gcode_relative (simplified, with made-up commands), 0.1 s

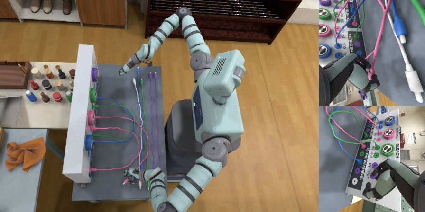R 454 -318 221, 45 -35 -82, 62 78 0, 14, tips 14 21 91, 14 59 91, 5 36 62. L 417 279 46, 48 45 -75, -68 73 0, 4, tips 15 -27 90, 16 -50 91, 5 -37 54. Base. Camera 414 456 1382, -13 -42 -90, -99 4 12

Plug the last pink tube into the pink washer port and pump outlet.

T2 G91 G1 X1.5 Y-2.7 Z24.6 A0.0 B0.0 C-2.5 S0.0
T2 M100 (index) -0.1 1.7 0.1
